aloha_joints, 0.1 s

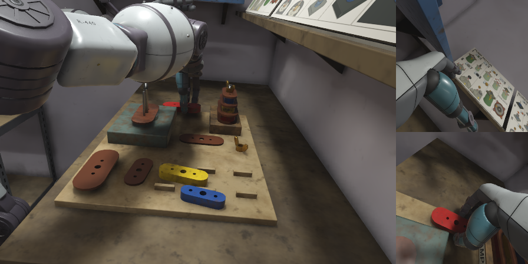R joints 69 7 -79 81 62 -54 -11, 598 294 52, 1 0 -100, 17 99 0, 38, tips 21 26 153, 30 84 155, 6 86 154. L joints -18 39 16 125 64 11 54, 534 388 321, 73 -68 8, -62 -71 -34, 119, tips 21 13 152, 30 -130 154, 6 -130 154. Torso joints 541. Camera 651 -528 350, -1 90 -43, 100 5 7
[-0.314, 0.686, 0.284, 2.190, 1.112, 0.185, 0.942, 1.00, 0.021, 0.013, 0.152, 0.030, -0.130, 0.154, 0.006, -0.130, 0.154, 1.205, 0.116, -1.381, 1.420, 1.079, -0.943, -0.198, 0.32, 0.021, 0.026, 0.153, 0.030, 0.084, 0.155, 0.006, 0.086, 0.154, 0.541]

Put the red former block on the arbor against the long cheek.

[-0.314, 0.687, 0.283, 2.189, 1.111, 0.186, 0.942, 1.00, 0.021, 0.013, 0.152, 0.030, -0.130, 0.154, 0.006, -0.130, 0.154, 1.216, 0.119, -1.374, 1.438, 1.083, -0.960, -0.186, 0.19, 0.025, 0.063, 0.142, 0.029, 0.059, 0.147, 0.007, 0.074, 0.150, 0.541]
